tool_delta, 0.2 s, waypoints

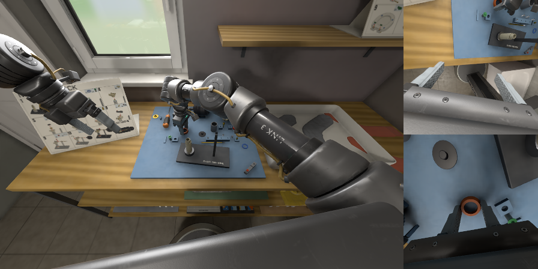R -97 550 502, 0 100 0, -36 0 -93, 42. L -306 303 277, 30 95 5, 94 -29 -19, 110. Base. Head -9 50. Camera 1400, 0 76 65, 100 0 0

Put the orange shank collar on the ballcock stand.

R506506467500500500497 L500500500 B500500500
